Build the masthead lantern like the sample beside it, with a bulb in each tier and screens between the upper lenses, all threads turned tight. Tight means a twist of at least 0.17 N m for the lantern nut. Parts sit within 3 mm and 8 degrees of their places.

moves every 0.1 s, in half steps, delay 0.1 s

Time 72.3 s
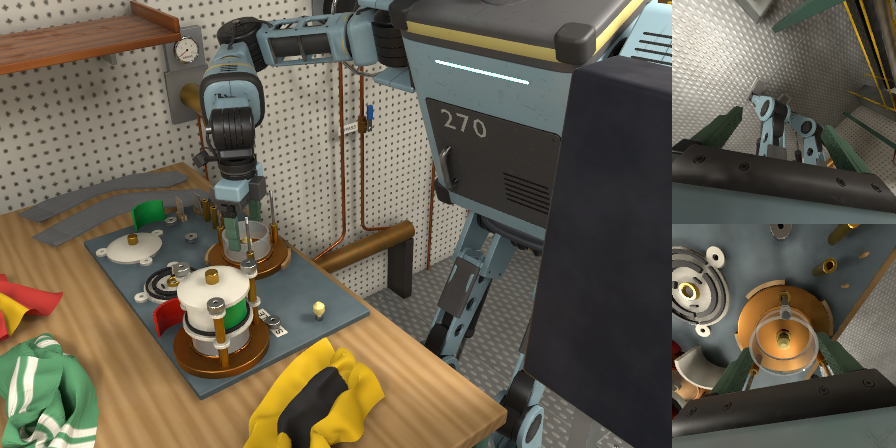C531 R454655504500600499527501596088e450586580 L594698452475596515412471537110e665637495

R500506498
R500504500
hold
hold
R500502500500500500510
hold
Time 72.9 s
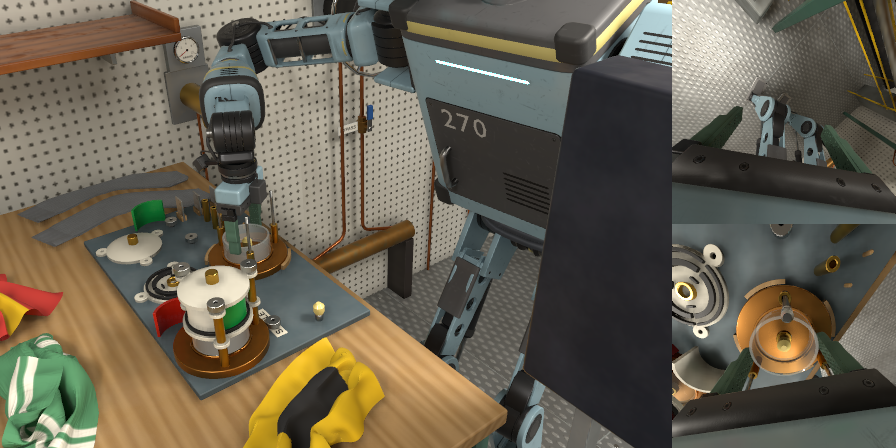C531 R454657504500600499527501596088e450587580 L594698452475596515412471537110e665637495

hold
R500500500
R500492500
R500478500
R495456495
R483434489500504500500e497474495
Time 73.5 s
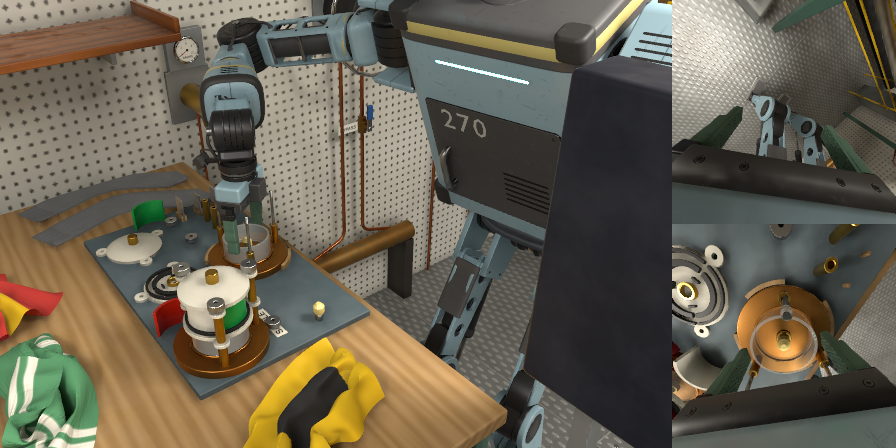C531 R454655504500600499527501596098e450586580 L594698452475596515412471537110e665637495

R465430477500508500500e492472483
R445440460500514500500
R431462449500518500500
R420480442500520500500
R420502442500520500512
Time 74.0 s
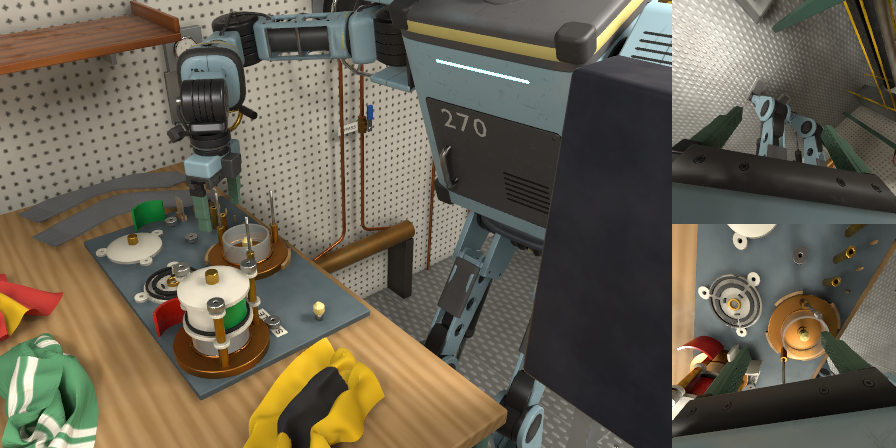C531 R443639497500600499536501593098e448581574 L594698453475596515412471537110e665637495

R425524446500520502500
R438544456500518502500e495512441
R454560467500512502500
R473570480500506502500
R487576492
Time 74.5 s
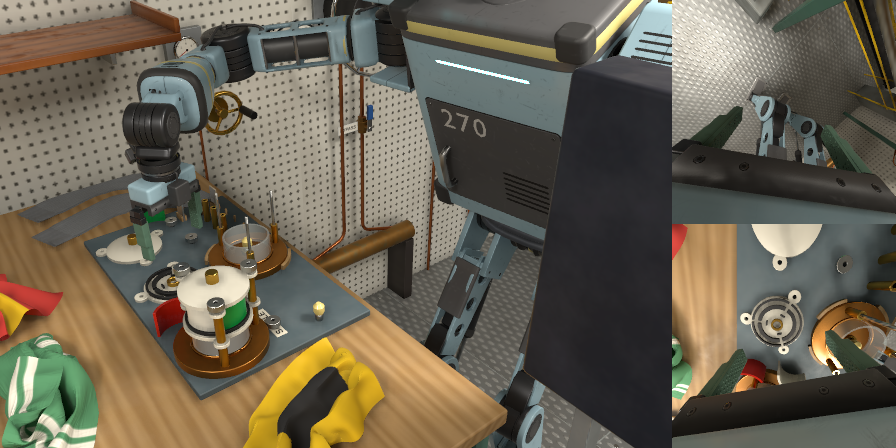C531 R425646484500600499550501586110e446584558 L594698452475596515412471537110e665637495

R494564497500502502500
R500544500
R500524500
R500510500
hold
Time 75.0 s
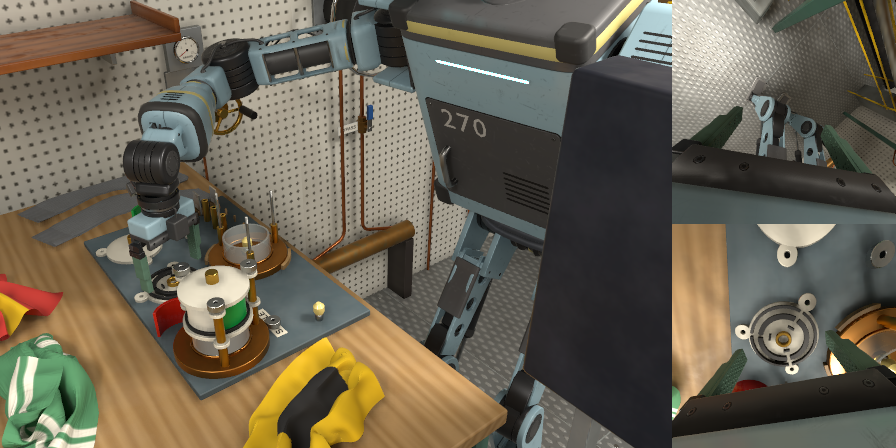C531 R423660482500600499552501585110e447590555 L594698452475596515412471537110e665637495

hold
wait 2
R500510502
R498520502
R498524502
R500520500
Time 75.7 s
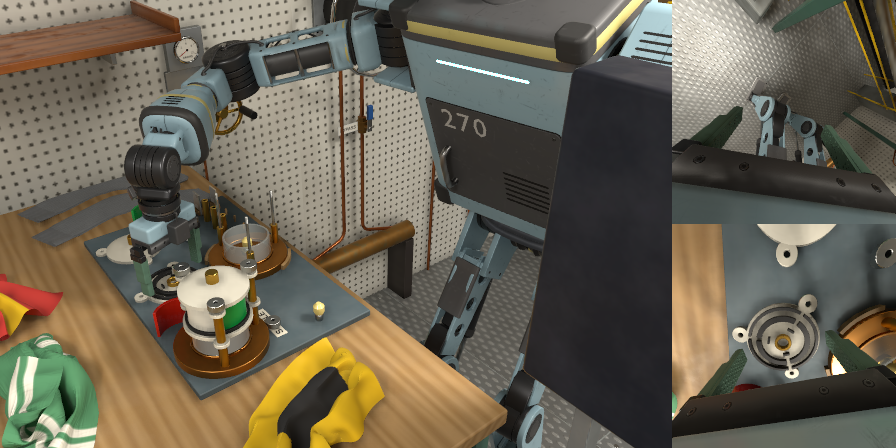C531 R423663483499600499552501585110e447592555 L594698452475596515412471537110e665637495

R500512500
hold
hold
R500500500500500500482
hold
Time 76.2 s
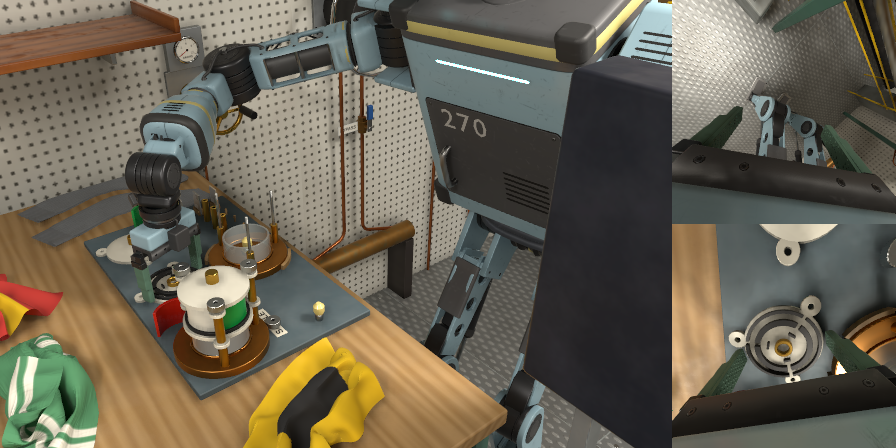C531 R423665483499600499552501585110e447593554 L594698452475596515412471537110e665637495

hold
hold
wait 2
R500486500500500500490
R500466500
R500436500500498500500e495468507
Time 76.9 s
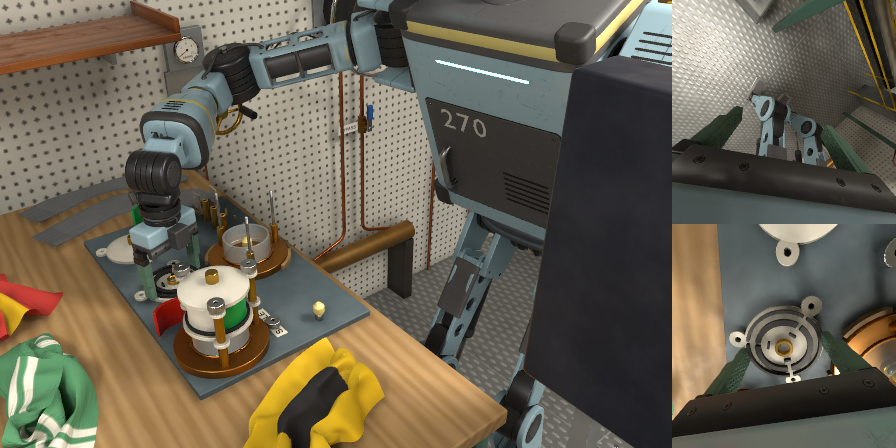C531 R423664483499600499552501586099e447593554 L594698452475596515412471537110e665637495

R504414501500492498500e494458511
R509402507500470500500e493456519
R520406513500444500500
R527424520502422500500
R531444521502408500500
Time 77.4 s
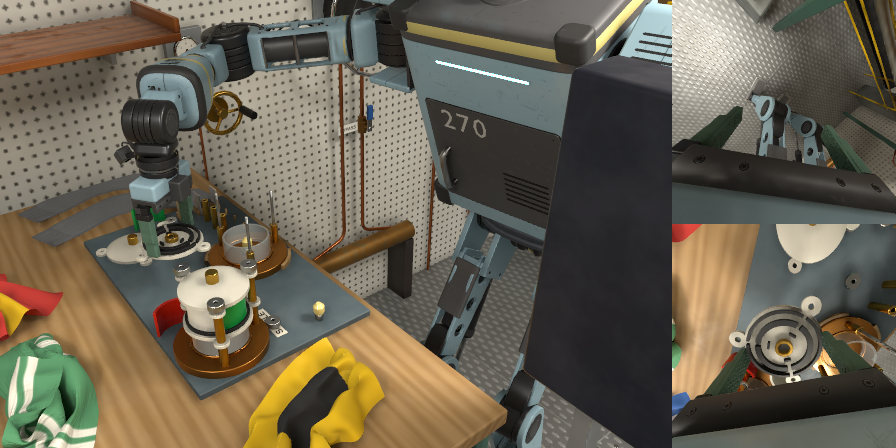C531 R426641485499600498524502597099e446583559 L594698453475596515412471537110e665637495

R533466523502404498500
R533474523500402498500e502484527
R533482523500402498500
R533484525500402500500
R535488525500402500500
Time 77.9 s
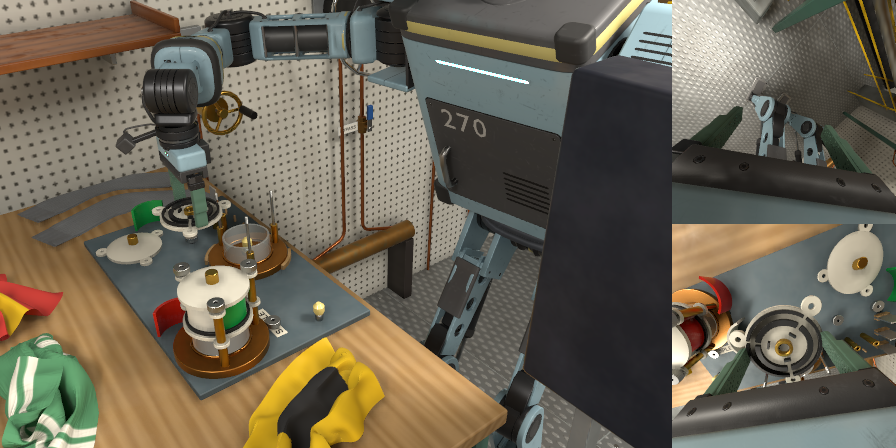C531 R435633491500600499439501579099e446579567 L594698452475596515412471537110e665637495

R535488523500402500500
R533488523500402500500e505490523
R533488523500400500500e505488521
R533488523500400500500
R535490523500402500500
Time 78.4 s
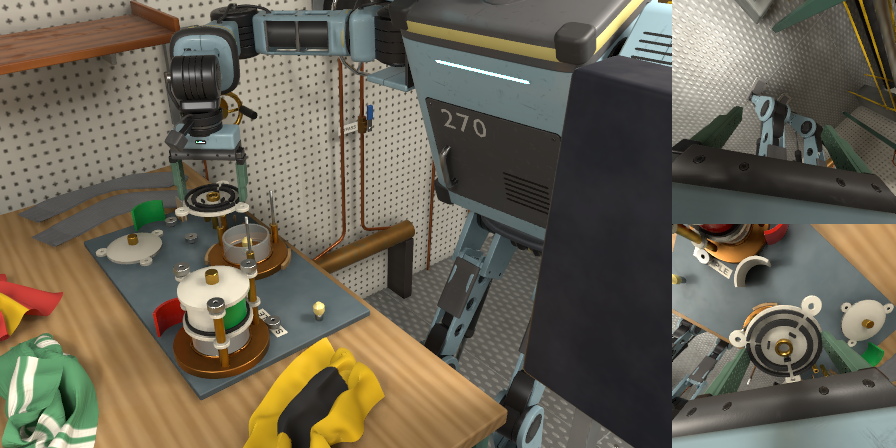C531 R444630497500600499400500499099e448577574 L594698452475596515412471537110e665637495

R533488523502402500500
R533490523502402500500
R531498521500410500500
R527508520500424498500e506496517
R516516513500452498500
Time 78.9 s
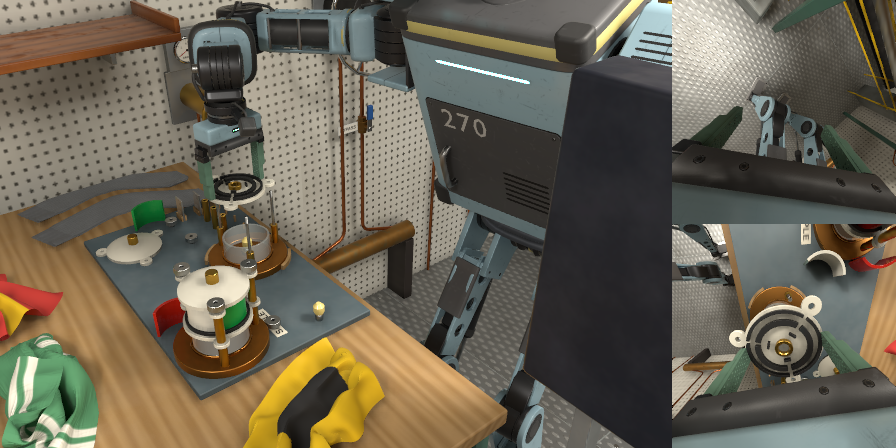C531 R453628503500600499436499423099e449577580 L594698452475596515412471537110e665637495

R507522505500478500500
R502516502
hold
R500500500500500500500
hold
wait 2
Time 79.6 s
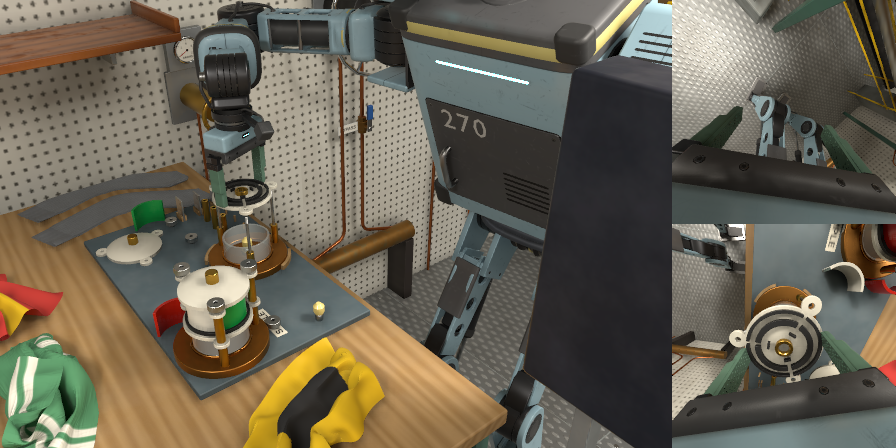C531 R454632505500600500449500414099e450578582 L594698452475596515412471537110e665637495

R498504498
R498508498
R500510500
R500508500
R500508500
R500508500
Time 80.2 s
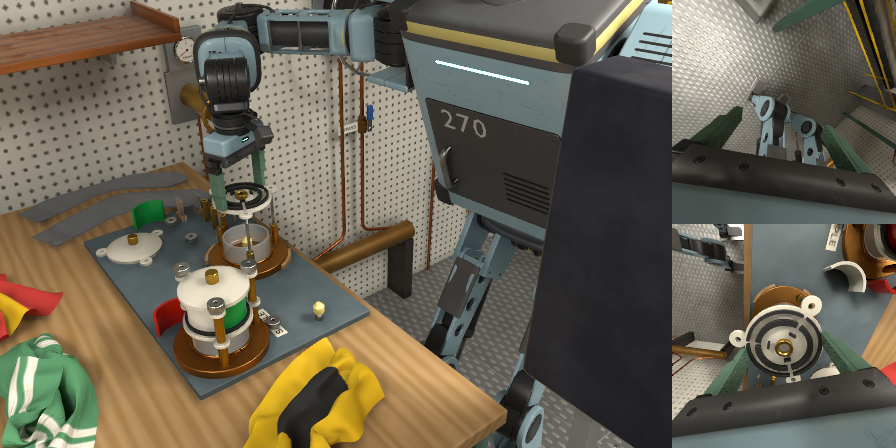C531 R454634504500600500449500414099e450578581 L594698452475596515412471537110e665637495

R500508500
hold
hold
hold
R500512500
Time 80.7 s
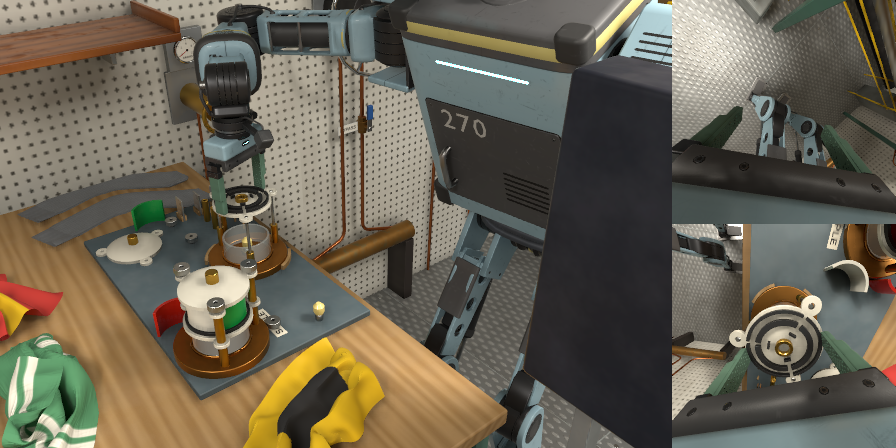C531 R454635504500600500449500414099e450579581 L594698452475596515412471537110e665637495

R502526500
R502540500
R500548500500498500500
R500554500
R500550500
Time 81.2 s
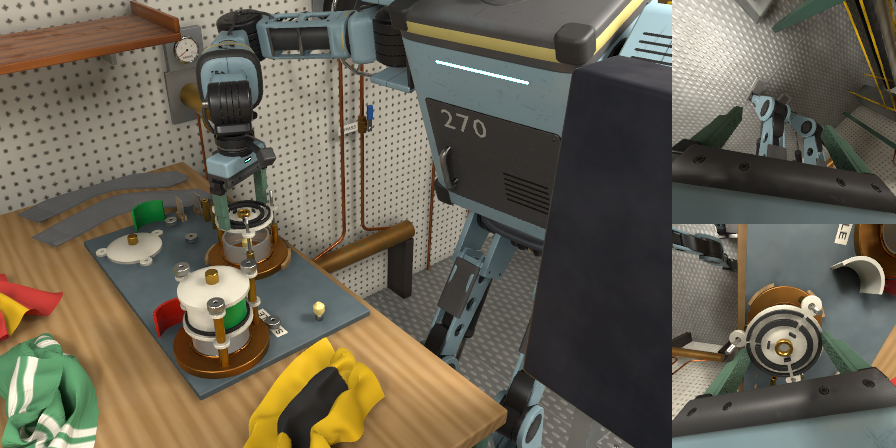C531 R454645504500600500450500414099e450582581 L594698452475596515412471537110e665637495

R500540500
R500528500500500500510
R500514500
hold
hold
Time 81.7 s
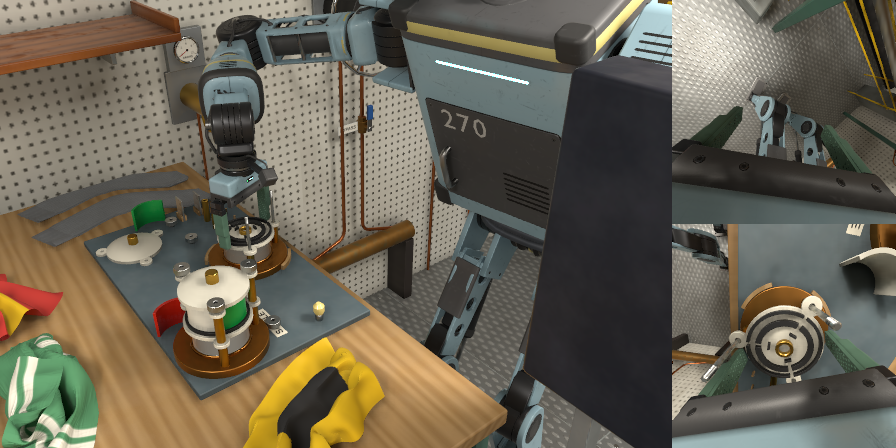C531 R454653504500600500450500414109e450585580 L594698452475596515412471537110e665637495

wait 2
R500486500
R500468500
R500442500
R500422500e499466506
R503406496500502500500
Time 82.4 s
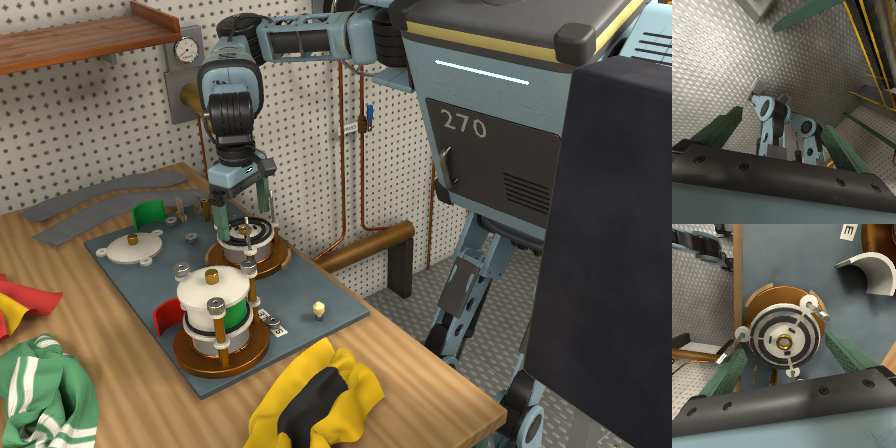C531 R454646504500600500450500414109e450583581 L594698452475596515412471537110e665637495

R508410489500504500500
R527448466500508500500
R547490440500514500500
R557524428500516498500
R559542426500518500460
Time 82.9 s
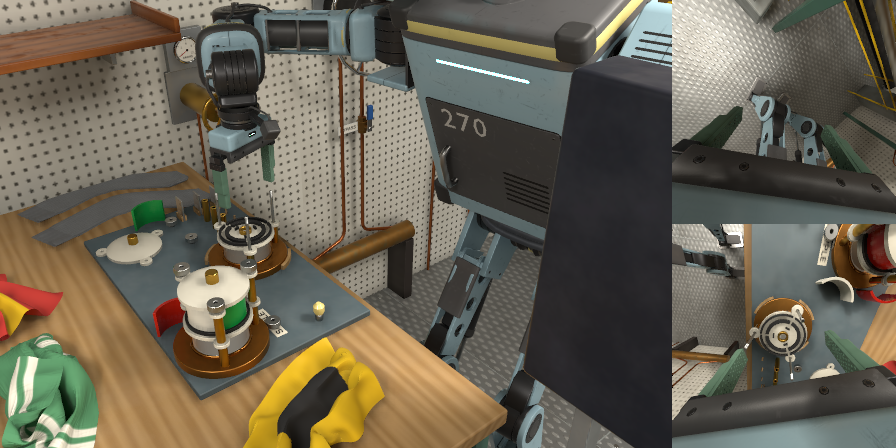C531 R460630498500600499444499417109e447577574 L594698453475596515412471537110e665637495

R559548430500518500460e493520410
R559548430500516500460e497520411
R557546428500516500460
R557548428498516500460
R557546430498518500500
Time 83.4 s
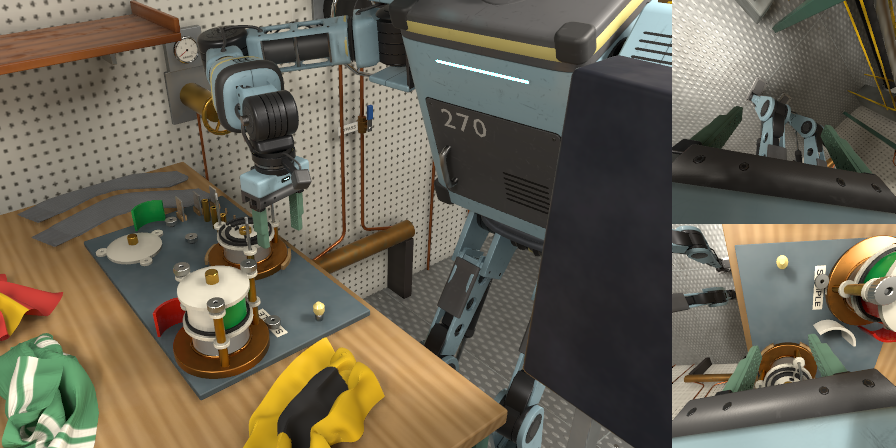C531 R475642478500600500432500427059e446584549 L594698453475596515412471537110e665637495

R557546432500516500500
R552542437500514500500
R542536446498512500500e523520437
R527528466498508500500
R513520484500504500500
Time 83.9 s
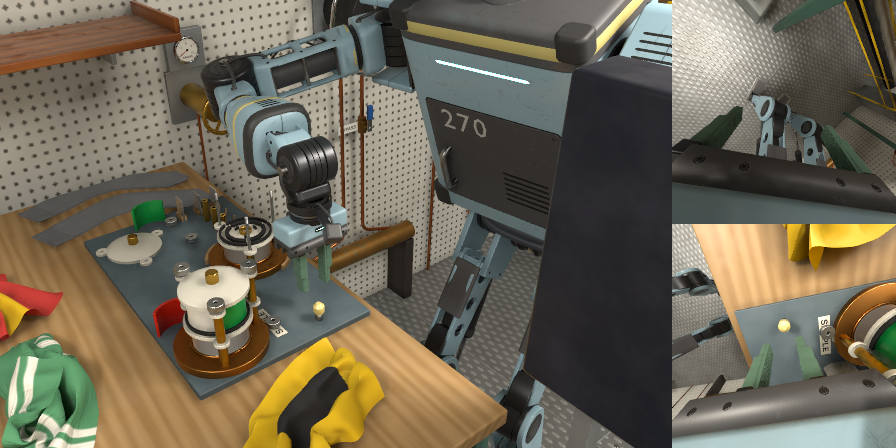C531 R489653460500600500422500437033e451592527 L594698452475596515412471537110e665637495

R505510495
R500504500
hold
hold
hold
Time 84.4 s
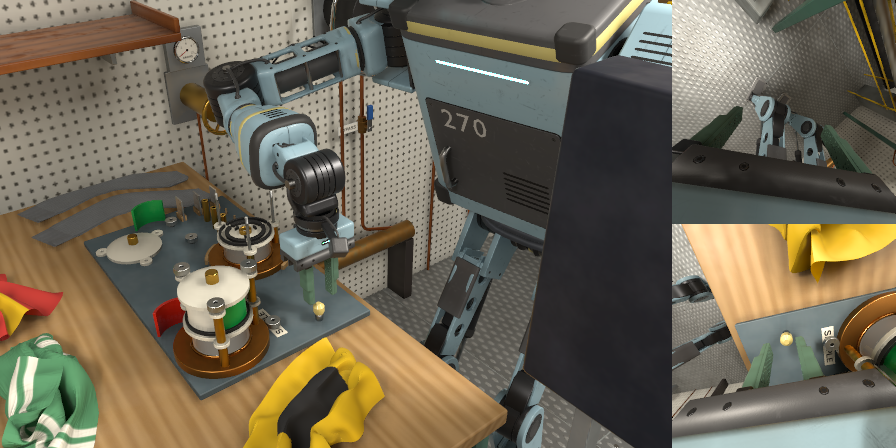C531 R490656458500600500421500439033e453593525 L594698452475596515412471537110e665637495

R498508500
R496516497500502500500
R494526499
R496530499
R498526500
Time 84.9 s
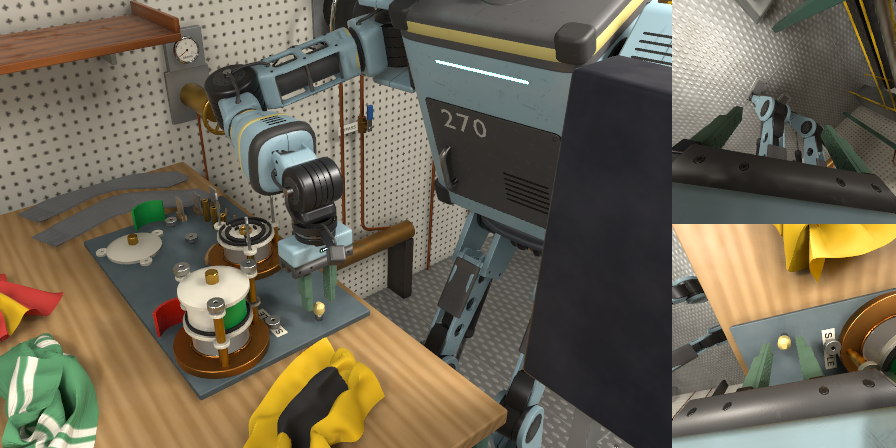C531 R489660458500600500420500440033e453595525 L594698452475596515412471537110e665637495

R500518500
R500510500
hold
hold
R500500500500500500482
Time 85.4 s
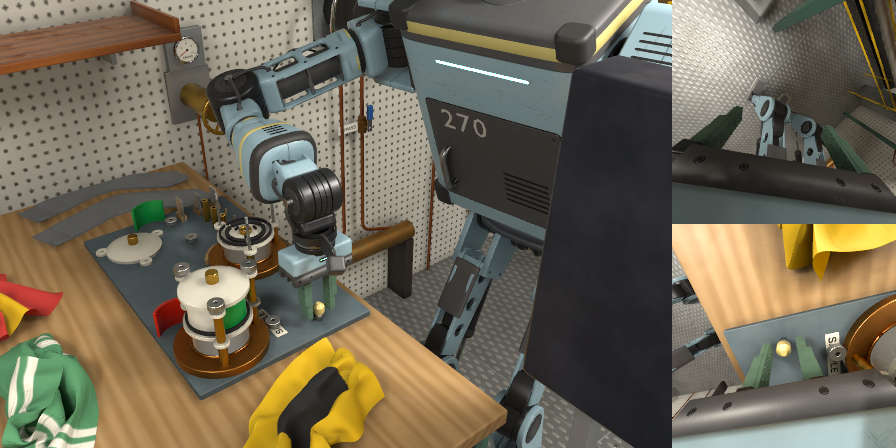C531 R489663458500600500420500440033e454597525 L594698452475596515412471537110e665637495

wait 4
R500500500500500500496
hold
hold
R500484500
R498464502
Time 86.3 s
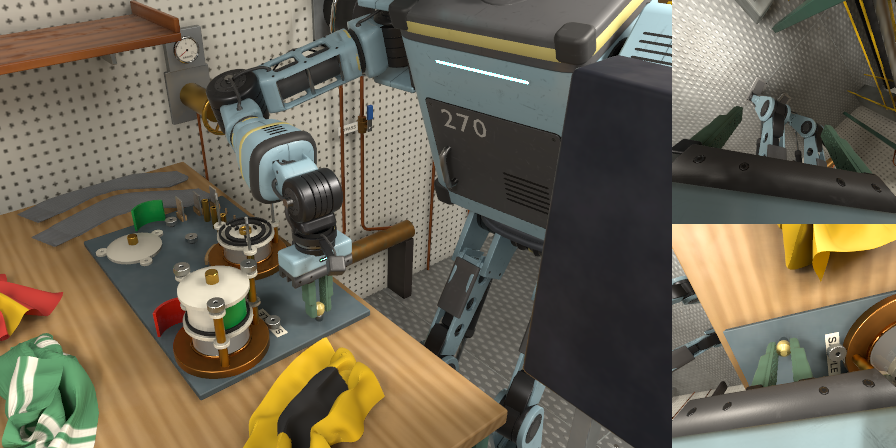C531 R489663458500600500420500440018e454597525 L594698452475596515412471537110e665637495

R492436511
R482418524
R468414542e475448549
R453424558500500500500e474450569
R443442572e475462587
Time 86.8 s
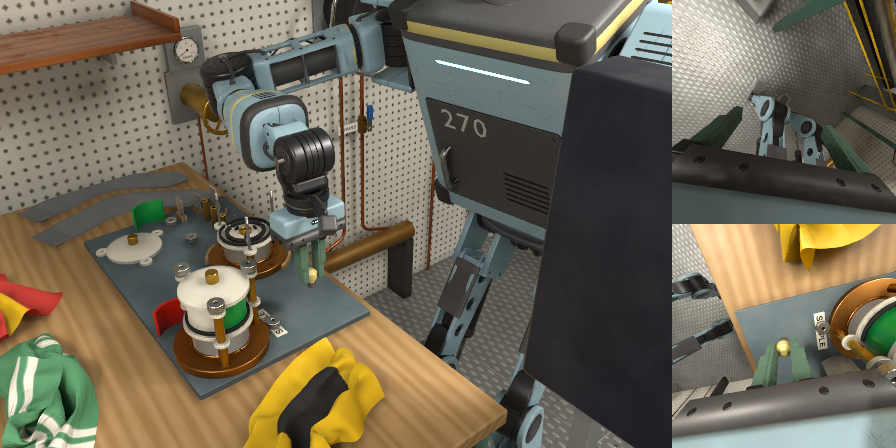C531 R486647463500600499420500440018e449588531 L594698452475596515412471537110e665637495

R438456580
R435462583
R435462583
R435466583
R435472583
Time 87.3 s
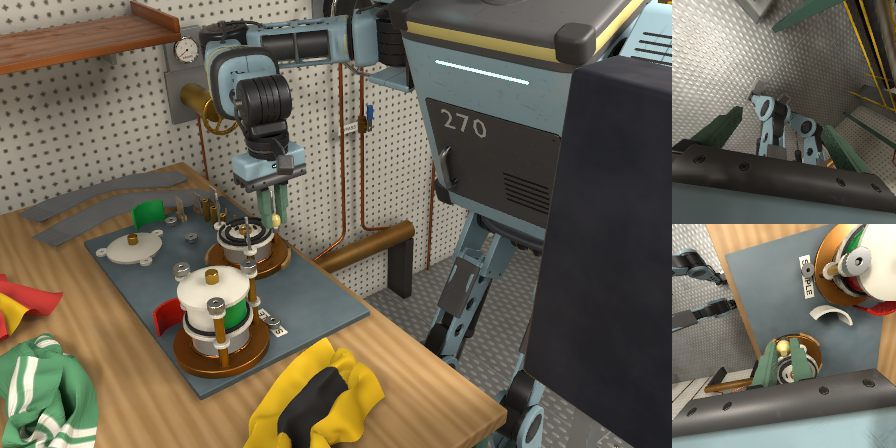C531 R469634484500600499420499440018e445581558 L594698453475596515412471537110e665637495

R438494580
R447520569e519496580
R463548547
R478564525
R492558511
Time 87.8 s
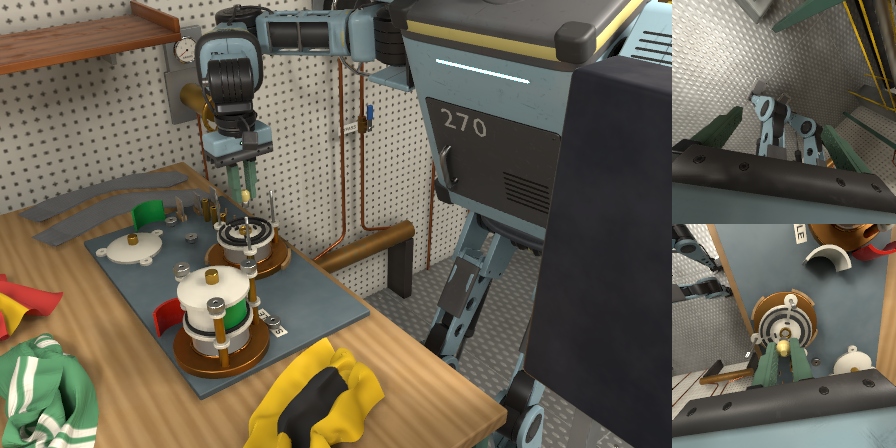C531 R455635503500600499420499439018e449579580 L594698453475596515412471537110e665637495

R497538504
R500520500
hold
hold
hold
